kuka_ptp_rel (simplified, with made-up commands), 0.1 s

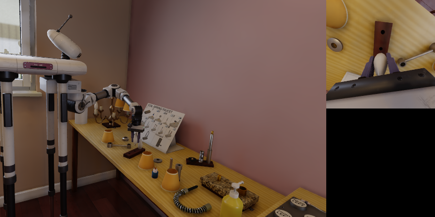R joints -23 105 99 121 83 74 -135, 580 -249 103, 2 -1 -100, -63 77 -2, 33. Torso joints 667. Base. Camera -237 -1476 637, 64 75 -19, 77 -63 9

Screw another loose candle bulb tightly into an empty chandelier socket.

PTP_REL {A1 -1.60, A2 1.29, A3 -1.86, A4 0.09, A5 -2.18, A6 1.19, A7 -0.11}
GRIP(29.6)
